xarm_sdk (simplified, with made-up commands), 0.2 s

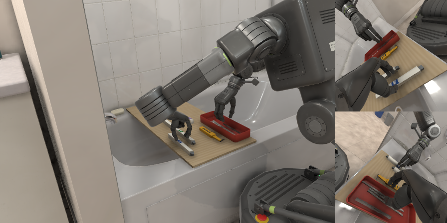R 426 17 99, 0 0 -100, 10 99 0, 35, tips 15 22 124, 24 72 125, 6 71 125, -10 41 66, -22 39 59. L 478 237 62, 0 0 -100, 15 99 0, 34, tips 15 -22 125, 24 -71 126, 6 -71 125, -9 -40 65, -21 -39 59. Base. Camera -392 860 660, 77 -50 -41, -57 -82 -8
right.set_servo_cartesian([426.1, 16.9, 99.5, -180.0, -0.2, 174.2])
right.set_gripper_position(306)
right.move_thumb(14.8, 21.9, 123.9)
right.move_index(23.7, 71.5, 125.4)
right.move_middle(6.1, 71.4, 125.3)
right.move_ring(-9.7, 40.5, 66.1)
right.move_little(-21.8, 39.5, 59.5)
left.set_servo_cartesian([478.0, 236.6, 62.5, 180.0, 0.0, 171.6])
left.set_gripper_position(299)
left.move_thumb(15.3, -22.5, 124.6)
left.move_index(24.0, -71.4, 125.9)
left.move_middle(5.9, -71.1, 125.1)
left.move_ring(-9.5, -40.2, 65.5)
left.move_little(-21.4, -38.9, 59.2)
base.move(0.0, 0.0, 0.0)

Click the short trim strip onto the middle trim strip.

right.set_servo_cartesian([426.2, 16.8, 99.3, -180.0, -0.2, 174.2])
right.set_gripper_position(307)
right.move_thumb(14.9, 22.0, 123.9)
right.move_index(23.6, 71.5, 125.4)
right.move_middle(5.8, 71.8, 125.3)
right.move_ring(-9.7, 40.6, 65.5)
right.move_little(-21.6, 39.5, 59.5)
left.set_servo_cartesian([476.5, 238.0, 62.1, 180.0, -0.1, 171.6])
left.move_thumb(16.0, -22.0, 124.5)
left.move_index(23.9, -70.8, 126.0)
left.move_middle(5.9, -71.0, 125.1)
left.move_ring(-9.5, -39.5, 64.8)
left.move_little(-21.3, -39.0, 58.5)
